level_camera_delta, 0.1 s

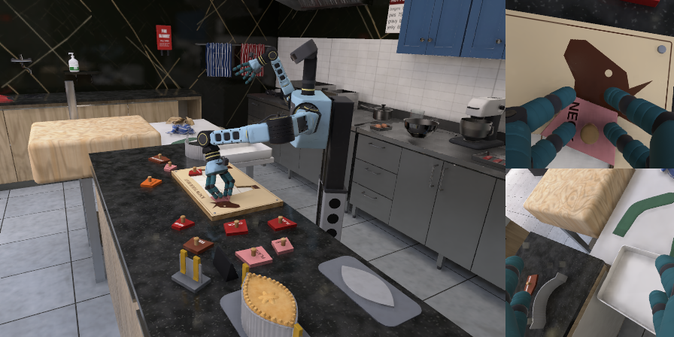R -62 206 2158, -79 60 11, 44 44 79, 112, tips 19 -66 131, 19 66 131, -19 66 131, -19 -66 131. L -99 564 1250, 28 88 -37, -79 0 -61, 24, tips 19 20 131, 19 -20 131, -19 -21 131, -19 21 131. Base. Camera 612, 1 34 94, 100 -3 0

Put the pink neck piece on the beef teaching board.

R500500500500500500500 L500487500500500500503t500502500i500498499m500499500r500503500 B500500500
